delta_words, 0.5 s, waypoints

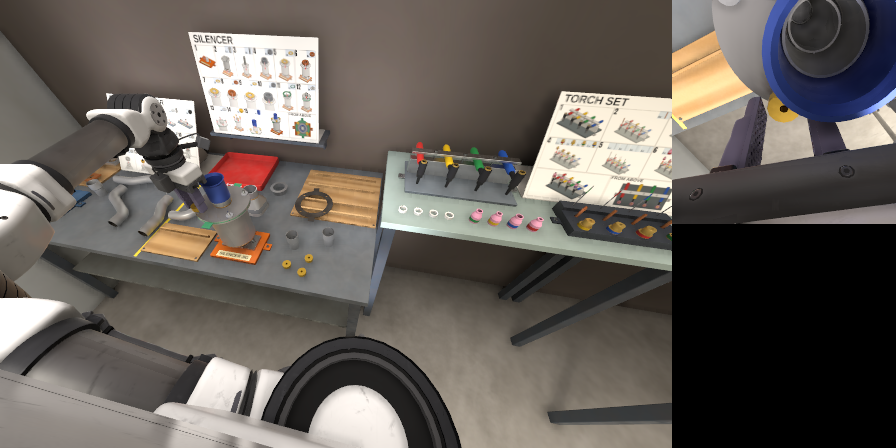R -354 403 419, 0 100 -1, 92 0 -39, 32. Base. Head 11 49. Camera 610, 0 75 66, 100 0 0

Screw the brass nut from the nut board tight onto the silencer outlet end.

R up 1 cw 6 close 32 B500500500 E500500
